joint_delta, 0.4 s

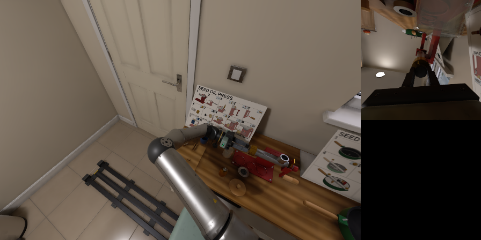R joints -75 84 -60 98 -13 73 107, 470 65 971, -1 -100 0, 97 -1 -26, 30. Torso joints 579. Base. Head 29 49. Camera 0 188 1588, 57 32 -76, 49 -87 0

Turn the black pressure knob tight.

R506495508498491507477514 B500500500
